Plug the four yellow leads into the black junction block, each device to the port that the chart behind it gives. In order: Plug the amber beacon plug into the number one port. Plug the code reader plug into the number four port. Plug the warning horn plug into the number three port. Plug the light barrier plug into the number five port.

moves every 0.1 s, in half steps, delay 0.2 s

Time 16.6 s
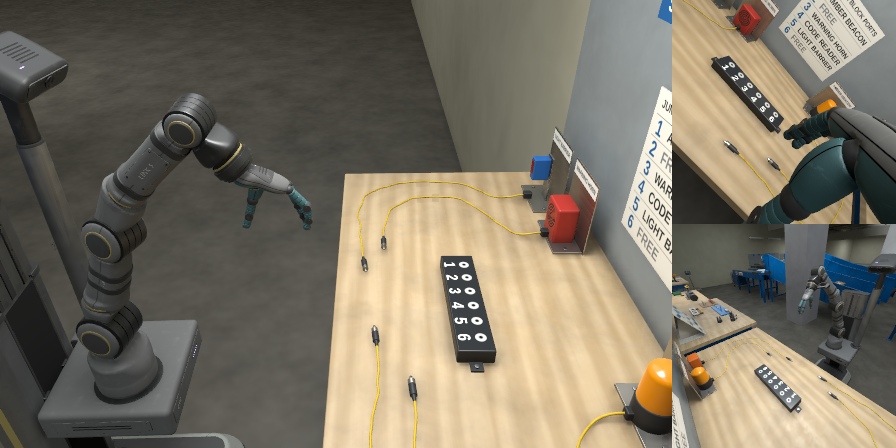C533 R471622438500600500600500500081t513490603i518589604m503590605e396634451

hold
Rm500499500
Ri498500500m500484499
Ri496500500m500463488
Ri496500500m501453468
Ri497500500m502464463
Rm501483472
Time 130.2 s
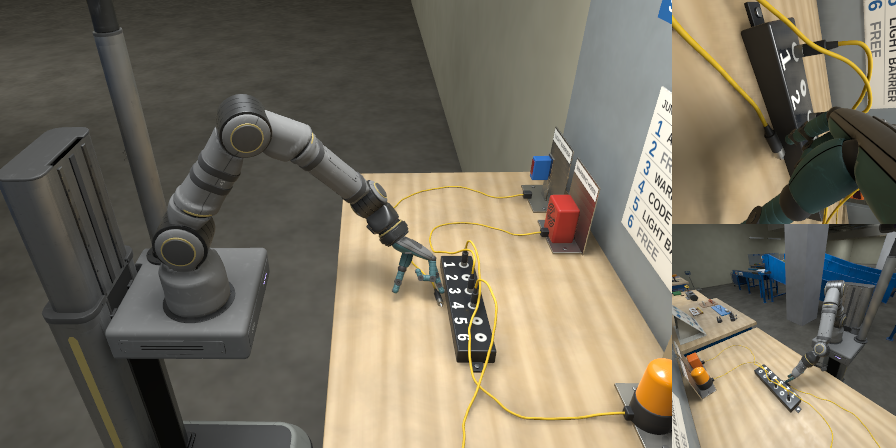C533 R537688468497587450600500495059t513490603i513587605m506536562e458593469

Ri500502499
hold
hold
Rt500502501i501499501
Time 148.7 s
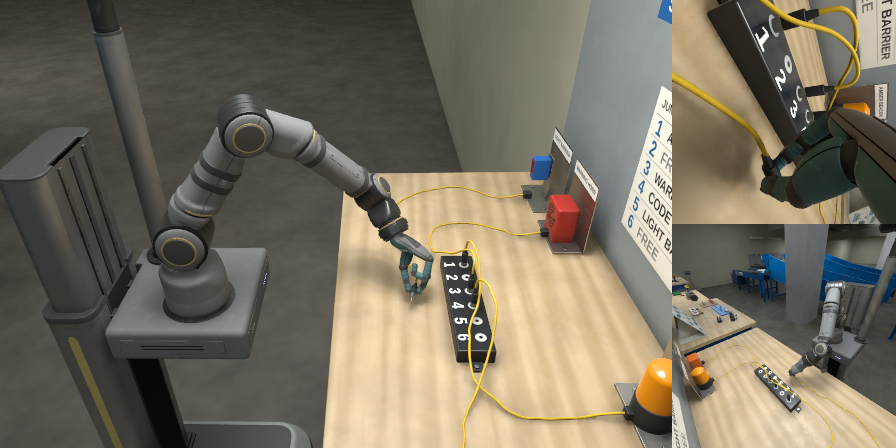C533 R534682467489589456595496470003t513528604i513550606m505538553e455591469

R499460488527522470500
R500464485527522470500
R500466484527522470500
R501470481527522470500
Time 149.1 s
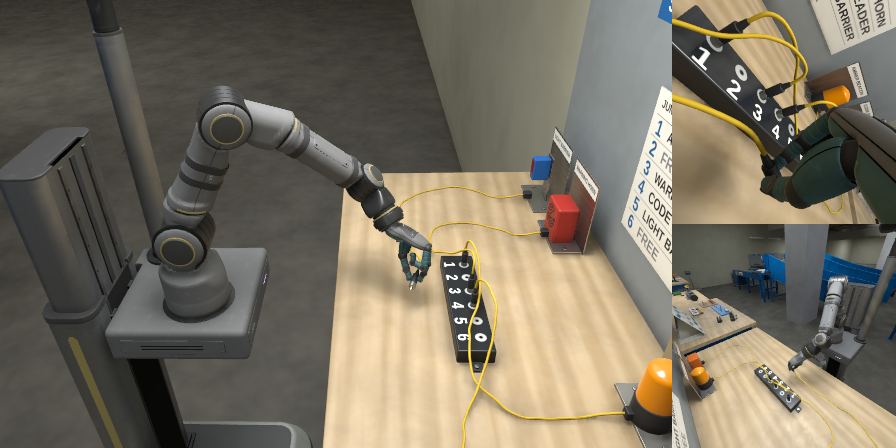C533 R534674466501596472589486457003t513528604i514550606m505537554e447587468

R501472479527522470500
R503476479527522470500
R502480477527522470500
R504484474525522471500
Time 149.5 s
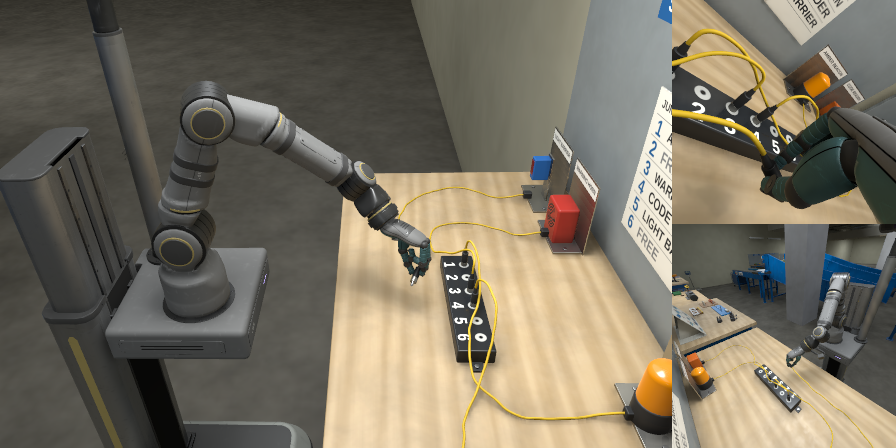C533 R534669463516598486579479443003t513528604i514550606m505537554e441584467

R505486472525522471500
R507488471527522470500
R508490469527522470500
R510494468527522470500
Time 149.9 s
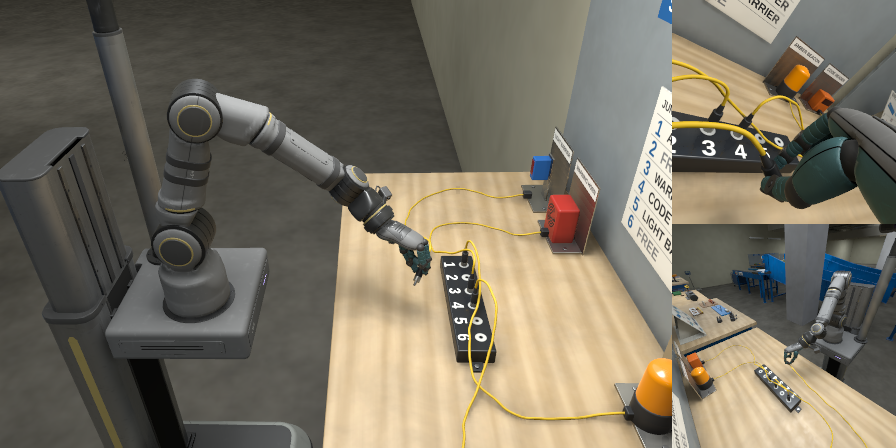C533 R536666459532595498567476430003t513528604i514550606m505537554e438584467

R512498466527522470500
R516502465527522470500
R518502466527522470500
R520504468527522470500
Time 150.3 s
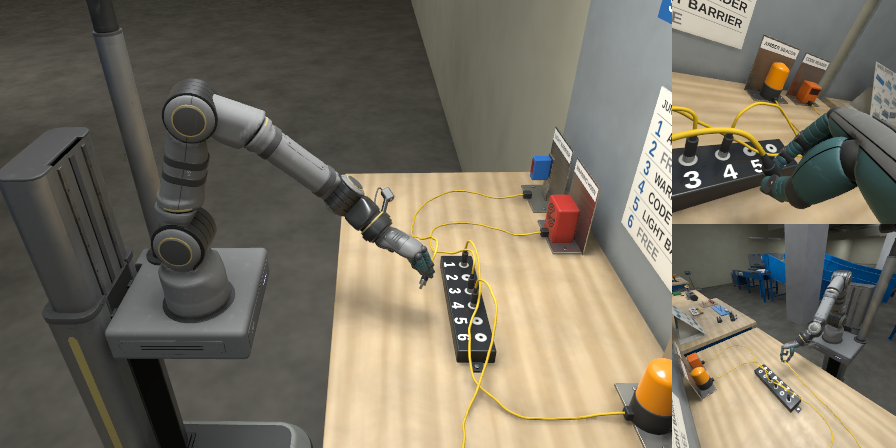C533 R538665454549587507552478418003t513528604i514550606m505537554e438584466

R524506465527522470500
R526510466529522470500
R531512469529522468500
R534514470527522468500
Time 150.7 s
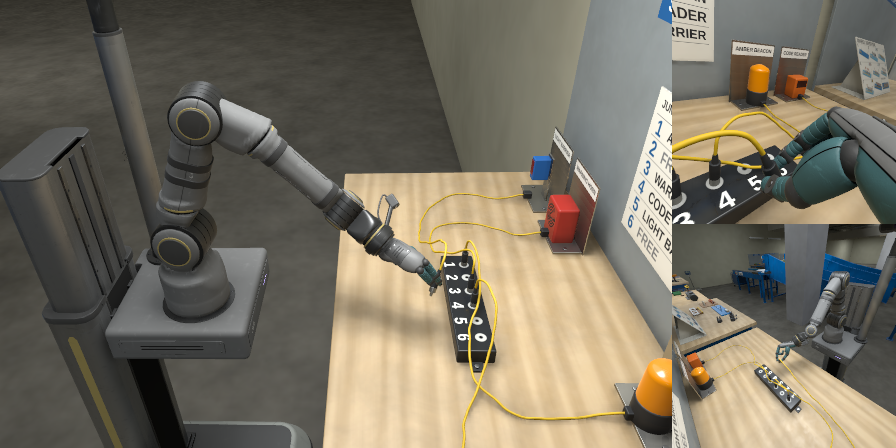C533 R542665449565575513538483409003t513528604i514550606m505537554e442585464

R538516473527522468500
R543520476525522471500
R549522481524520473500
R550522487516514483500
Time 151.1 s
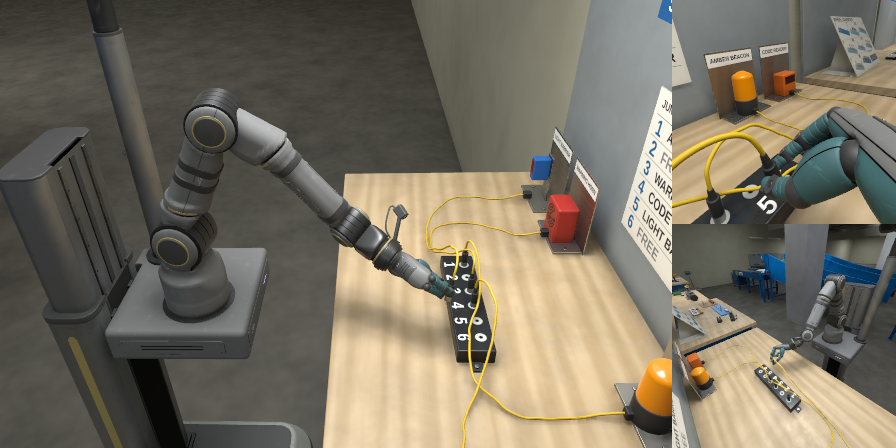C533 R548668444579560515524493403003t513528604i514550606m505537554e450588462

R547520490
R531512494503502497500
R515506496
hold
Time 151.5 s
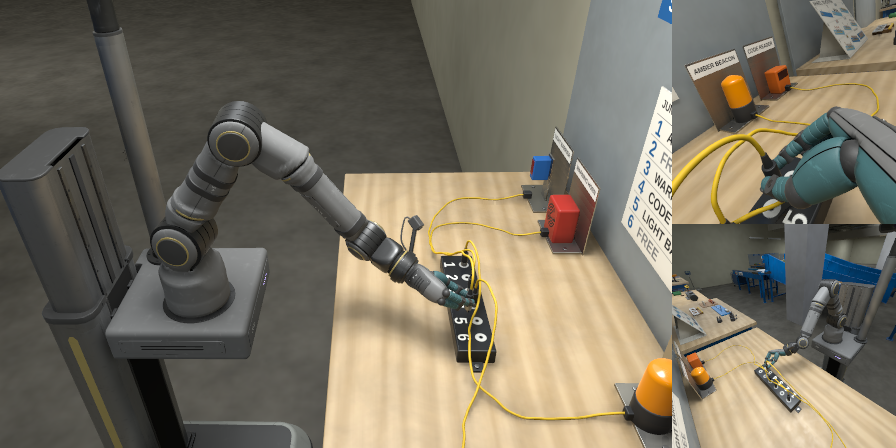C533 R557671442585550513516500401003t512528604i514550606m505537554e458593460

hold
hold
R507510504503500495500
R515520509504500491500
R514526507
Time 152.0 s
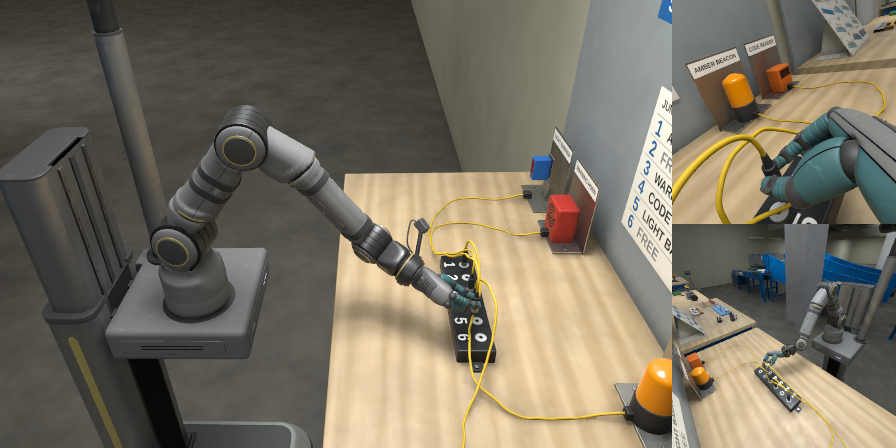C533 R558672441586549514516500401003t512528604i514550606m505537554e459594459

R507524504
R502522499
R500520500
R499514498
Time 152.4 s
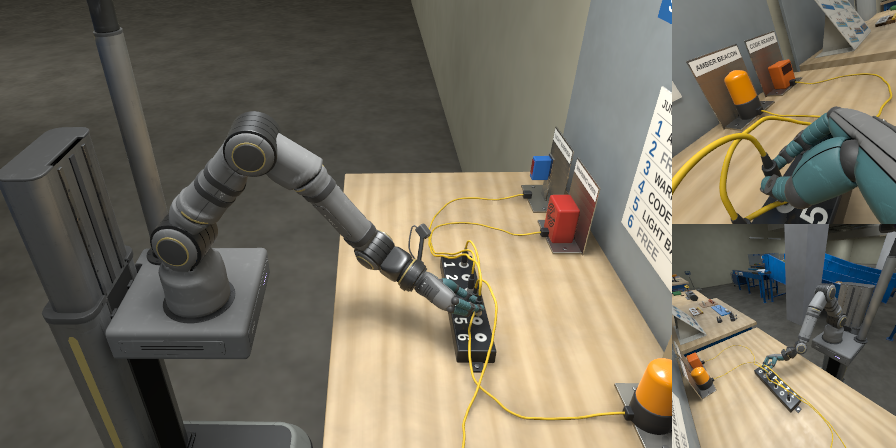C533 R560675443587546514516501401003t512528604i514550606m505537554e463597459

R500508500
Rt502508498i501492497
Rt502509498i501491497
Rt502511496i501489496m500500499
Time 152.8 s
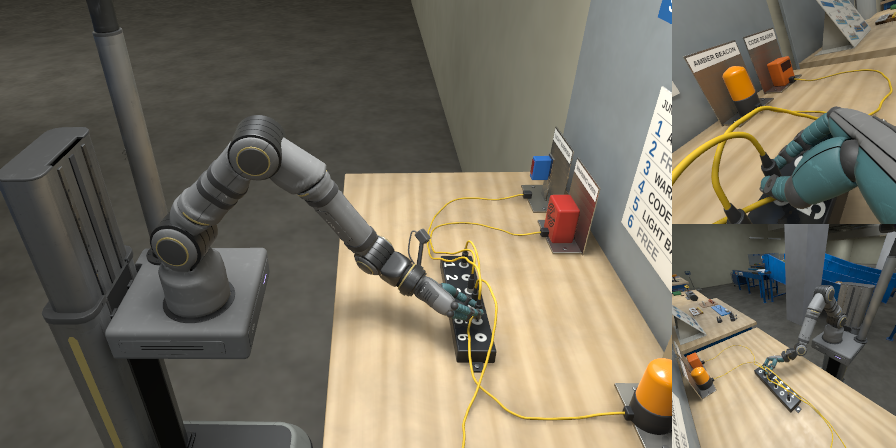C533 R560677443588546514516501401003t513528604i514550606m505537554e464598458

Rt501513496i501488496
Rt502516494i503485494
R500506500t502523490i504478490
R500510500t503524490i504477489
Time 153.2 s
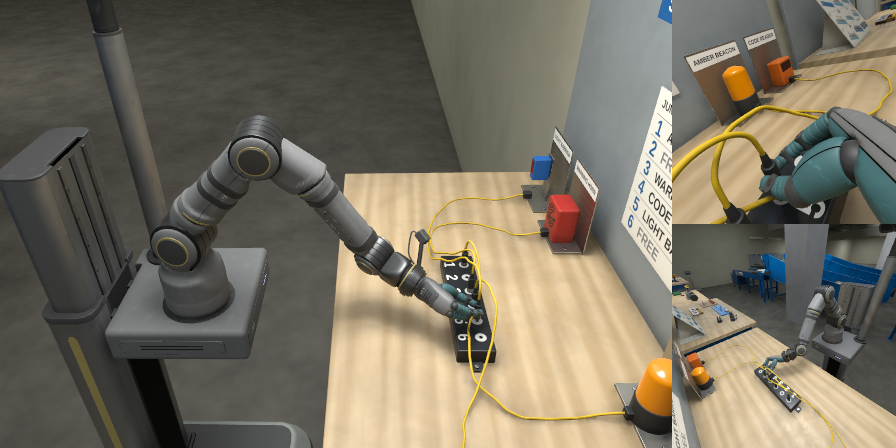C533 R560677443588546514516501401002t513529604i513550605m505537553e464598458

R500512500
R500512500
R501512502
hold
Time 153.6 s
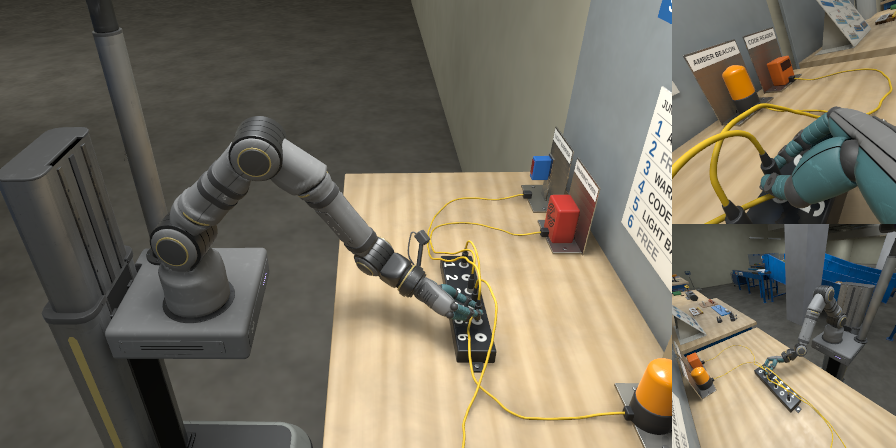C533 R560678443588546514516501401001t514530604i514549605m505537553e465598458

hold
R501504502t501518493i502482492
R501498502t500506498i500494498
R502492499498500499500t500499500i498500500
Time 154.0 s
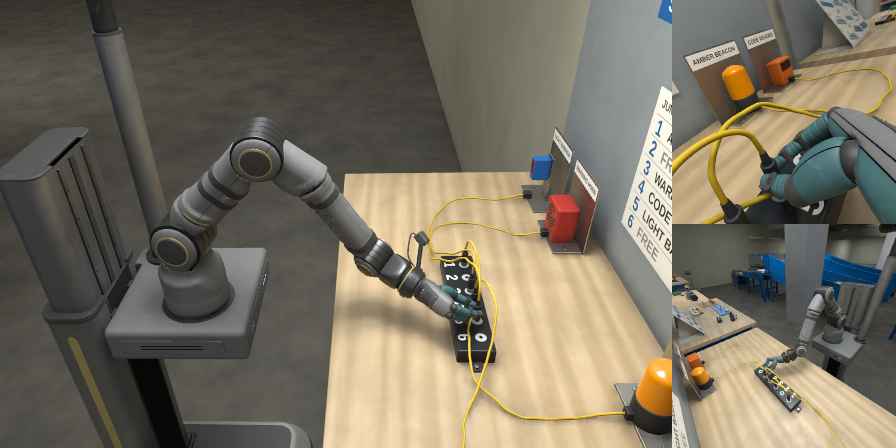C533 R560678443588545514516500401001t514530604i514549605m505537553e465599458

R501484498495498495500i495502500
R501478498492498492500t501498500i499502500
R501472498492498492500t501498500
R501478498494500493500t500495500i499504500m500500501
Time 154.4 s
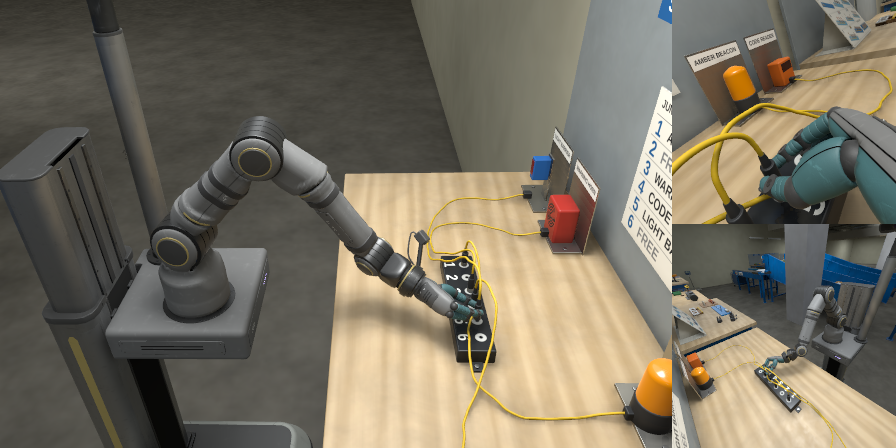C533 R560677443588545514516499401004t514527605i514552606m505537553e464598459

Rt499496500m500499505
R500496500m500498506
Rt499499500m500499506
Rm500501503
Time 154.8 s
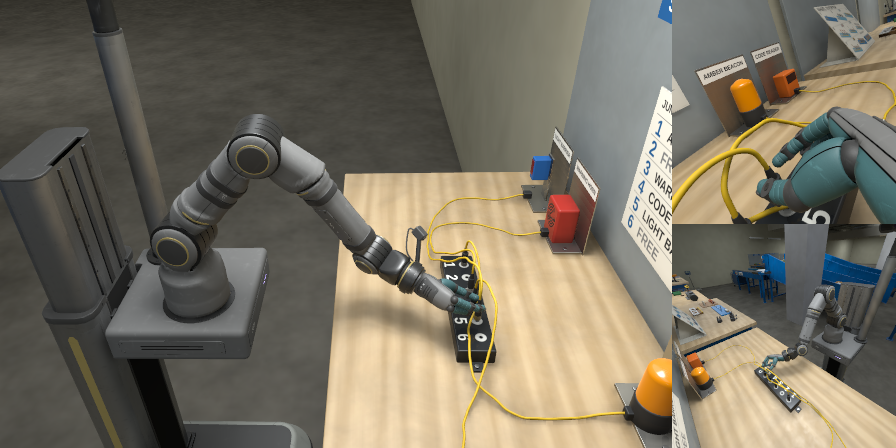C533 R560674443590542513516495401010t514523605i513555606m506537556e463597459

Rm500501503
R502502499m500500502
R504502499m500500502
hold
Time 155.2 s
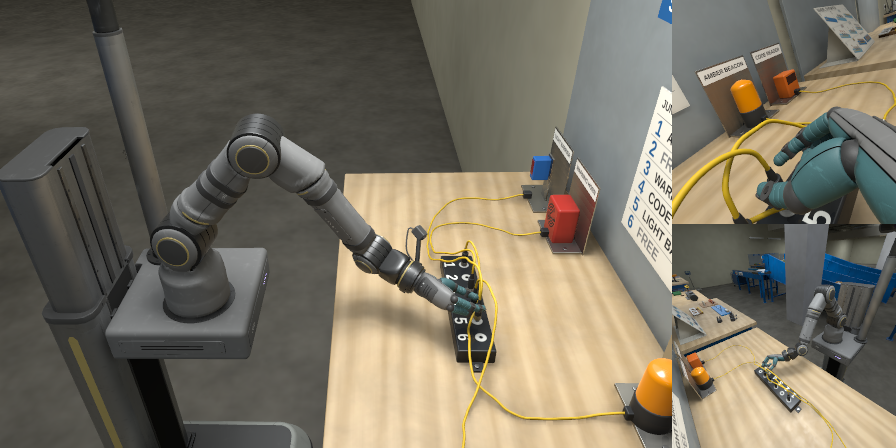C533 R560674443590542513516495401011t513522605i513556606m506536561e463597459

hold
hold
Rt500503500i500496500
Rt499506500i500493500
R500500500i500493500
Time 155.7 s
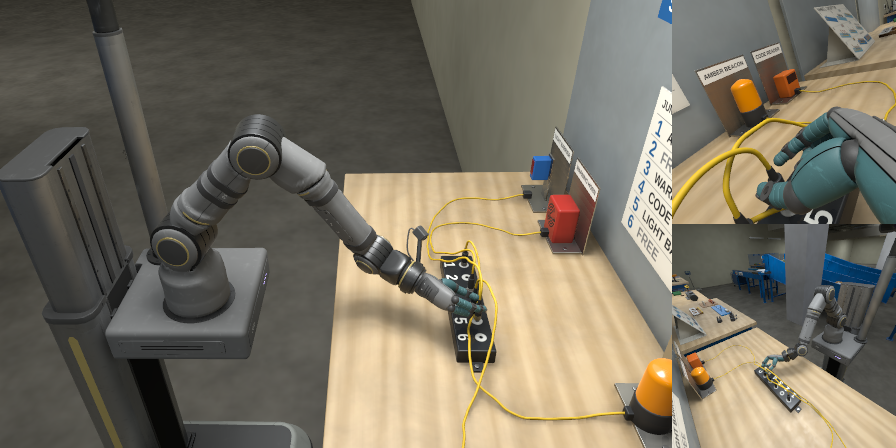C533 R560674443590542513516495401010t513523605i513555606m506537562e464598459

Rt500505500i501493500
Rt500505500i501493500
Rt500502500i501493499
Rt501505498i501494497
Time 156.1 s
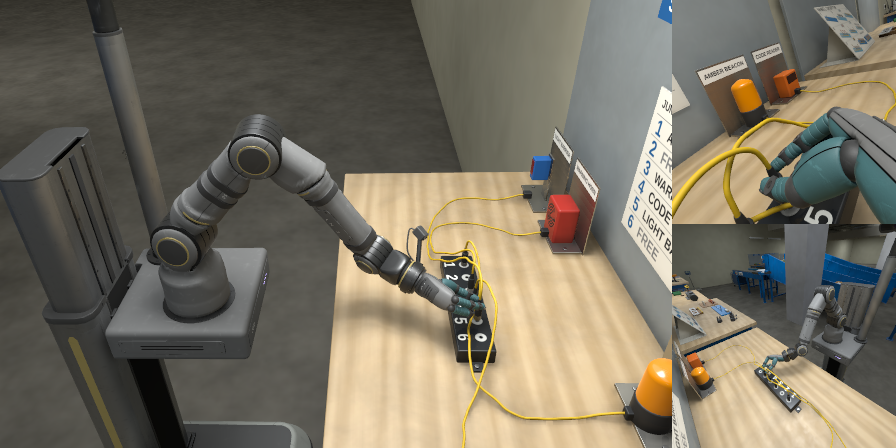C533 R560674443590542513516495401001t513529605i514547606m506537562e464598459

Rt501507497i501493497m500500497
Ri501495497
Rt500509498i501493498
Rt500508498m500500497
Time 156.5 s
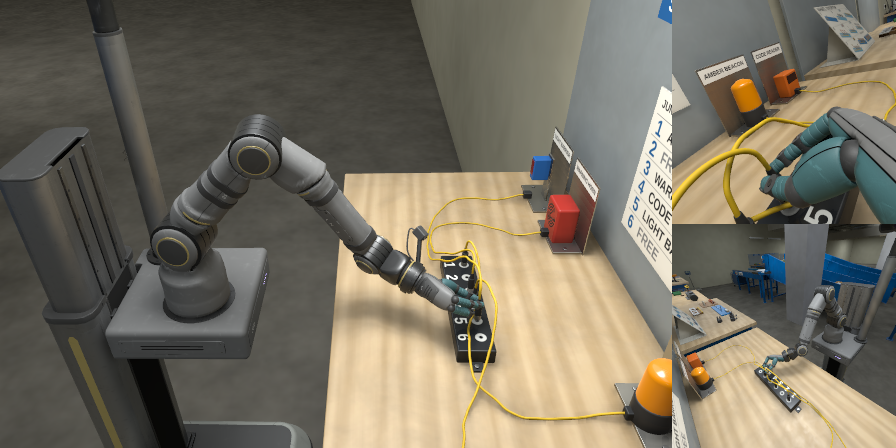C533 R560674443590542513516495401000t513529604i514546605m506537560e464598459

hold
hold
Rm500500498
hold
hold
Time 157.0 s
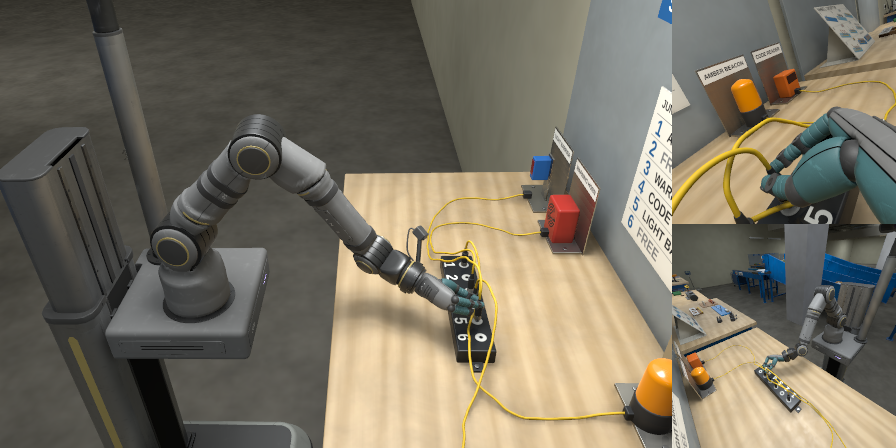C533 R560674443590542513516495401000t513530604i514546606m506537556e464598459

R499504496t501510497i502490496m500501498
R498510494t501511497i502489496
R499516496m500501498
R499520498t500514495i501488495
R502526501t499516494i502485494m500500499
R503528503t498517493i502483492
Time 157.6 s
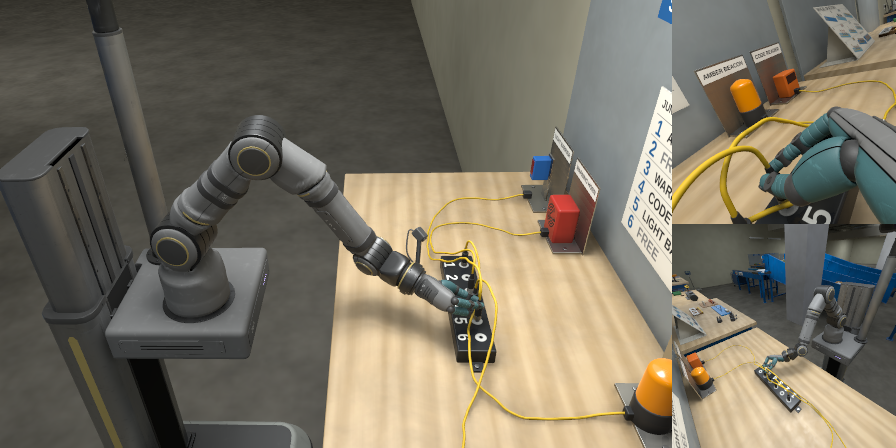C533 R560675442590542513516495401000t515530605i515546606m506538554e465598459

Rt497519492i500480491
R499516498t494521491i496479489
R499504496t499520491i501477488
R499498496
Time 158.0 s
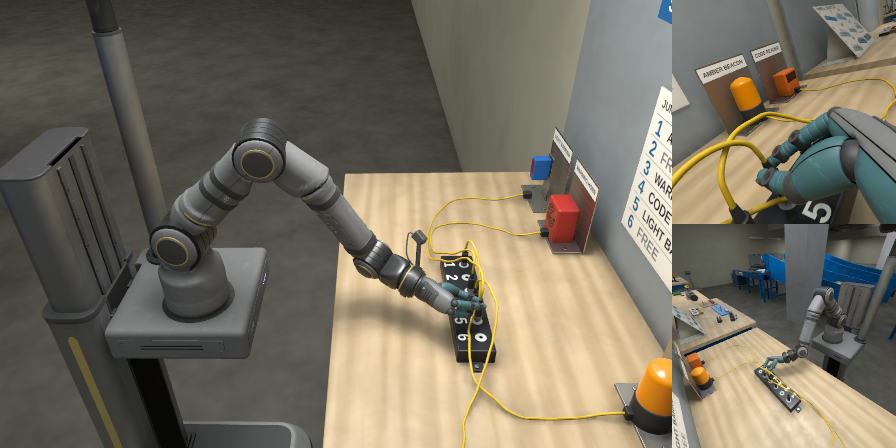C533 R560676443590541512516494401000t516532604i516546606m506538553e466599459

R499496496
hold
hold
hold
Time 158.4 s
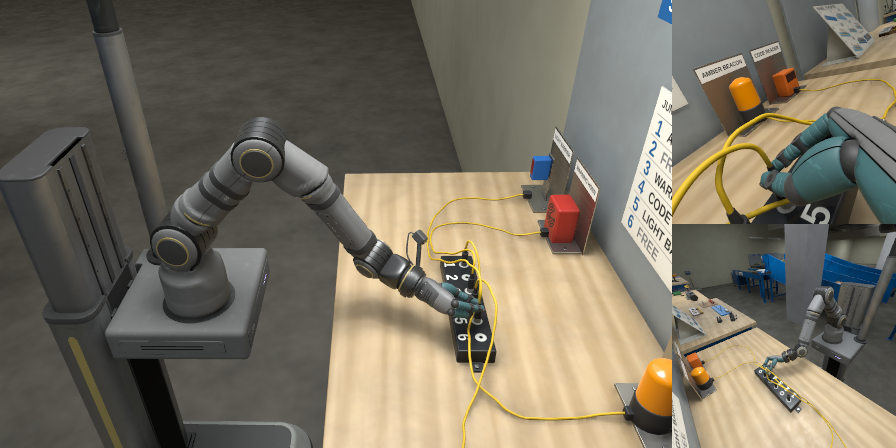C533 R560676442590542513516495401000t515531604i514545606m506538553e465599459

R499498498t501516494i503483493
R499496498t500512496i502487495
R499494498t500510497i502489496
R499494498t500506499i501493498
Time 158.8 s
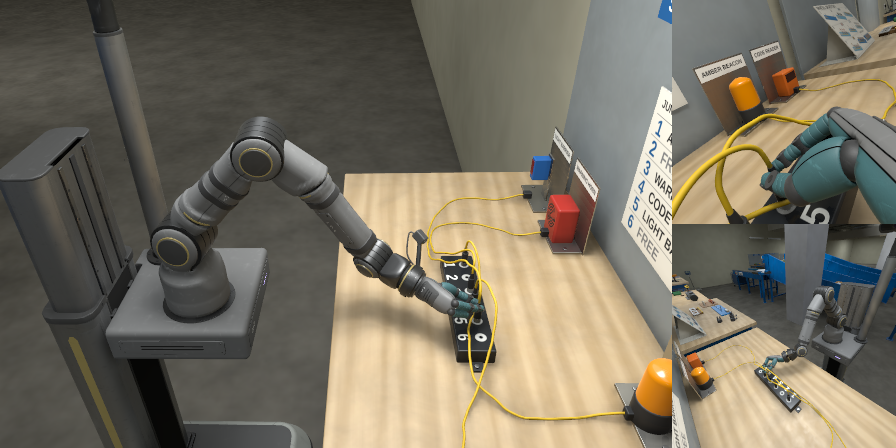C533 R560676442590542513516495401000t514531604i514546606m506538553e465598459

Rt500505499i501495499m500500501
Rm500499502
Rm500499503
hold
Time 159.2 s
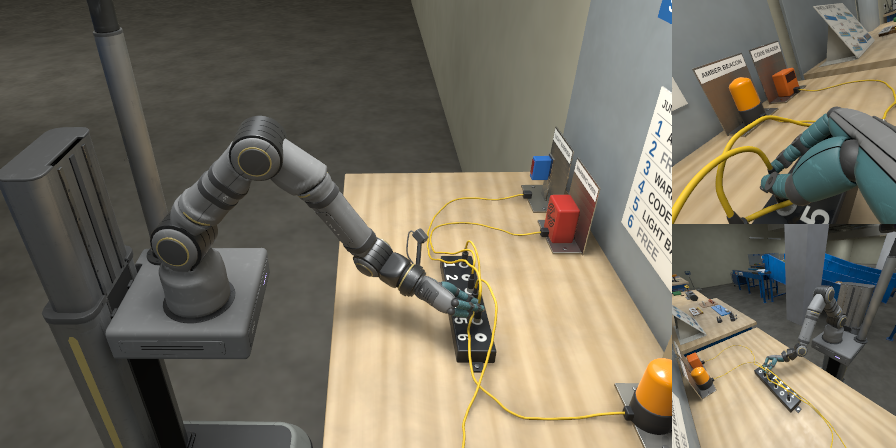C533 R560675442590542513516495401000t513530605i514546606m506538554e464598459

hold
Rt502505498i501495498m500500502
hold
R500496500i500496499
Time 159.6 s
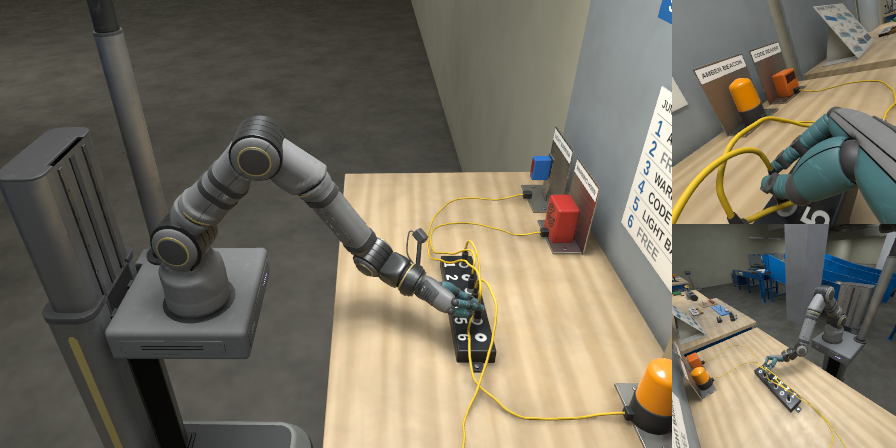C533 R560675442590542513516495401000t513530605i514546606m506537556e464598459

Rt501504499
Rm500500501
hold
Rt500505499i501494498
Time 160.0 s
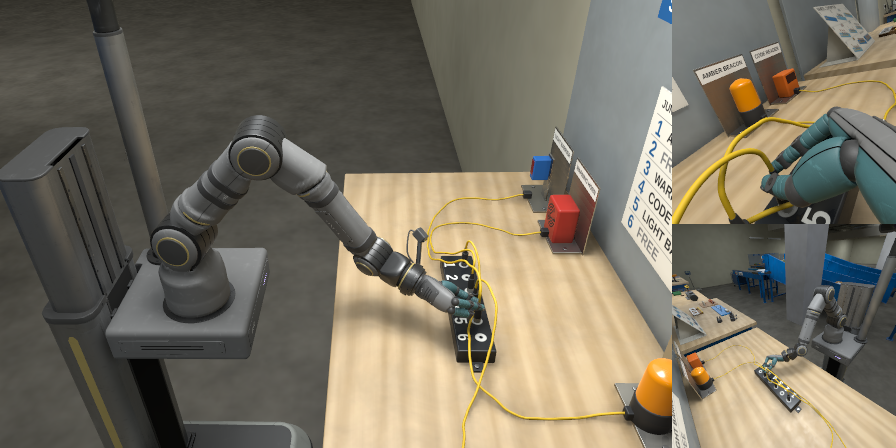C533 R560675442590542513516495401000t513530604i513546606m506537558e464598459

hold
Rt500504499i501495498
R498498499t500499500i500501500m500500501
Rt500490500i499512500m500500503
Rt500484500i499520500m500500504
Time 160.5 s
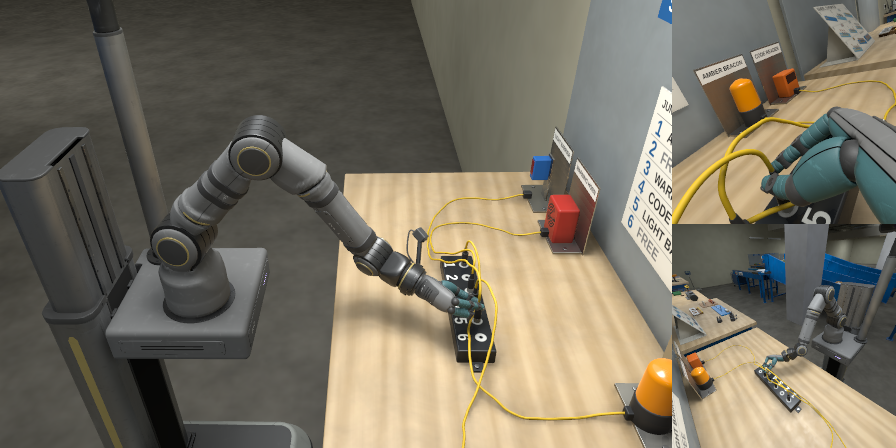C533 R560675442590542513516495401000t512530605i514546606m506537558e464598459

Ri499518499
hold
hold
Ri500501500
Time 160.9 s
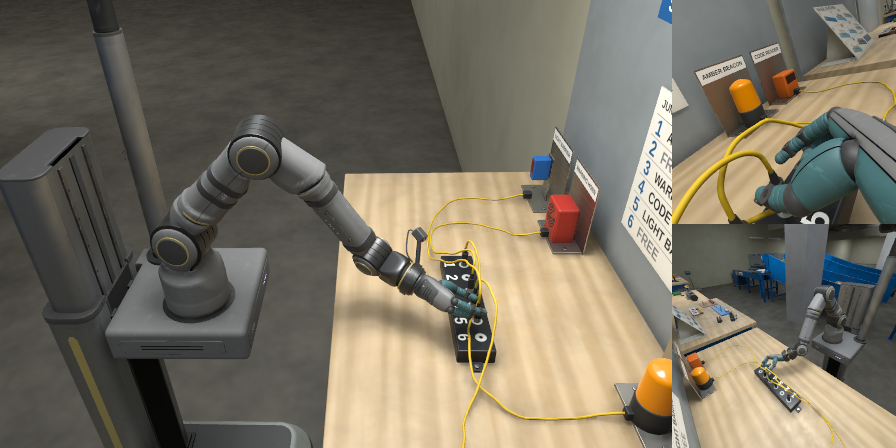C533 R560674442590542513516495401022t512515605i513563606m506537562e464598459

hold
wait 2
R498498499
R491498498
R470492496
